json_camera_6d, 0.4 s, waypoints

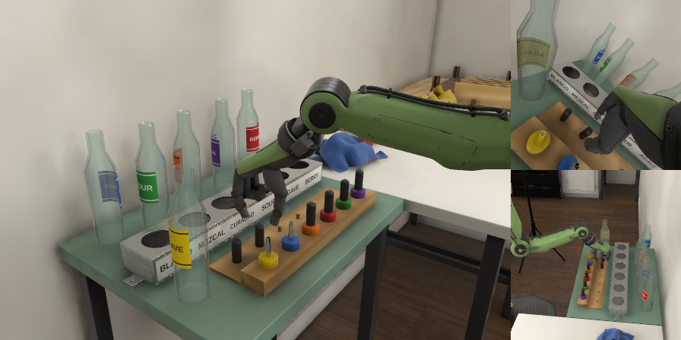R 6 74 734, 1 92 38, -88 -17 45, 26, tips 15 19 124, 15 75 126, 6 44 74, -10 40 66. Base. Camera 1237, -1 -92 -38
{"arm": {"position": [0.006, 0.074, 0.734], "rotation": [-0.483, 0.340, -0.807, -0.875, -0.172, 0.452], "gripper": 0.026, "thumb": [0.015, 0.019, 0.124], "index": [0.015, 0.075, 0.126], "middle": [0.006, 0.044, 0.074], "ring": [-0.010, 0.040, 0.066]}, "base": [0.000, 0.000, 0.000]}

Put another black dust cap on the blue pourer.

{"arm": {"position": [0.006, 0.080, 0.737], "rotation": [-0.484, 0.340, -0.806, -0.875, -0.173, 0.453], "gripper": 0.021, "thumb": [0.015, 0.023, 0.124], "index": [0.015, 0.070, 0.126], "middle": [0.006, 0.044, 0.073], "ring": [-0.010, 0.040, 0.065]}, "base": [0.000, 0.000, 0.000]}
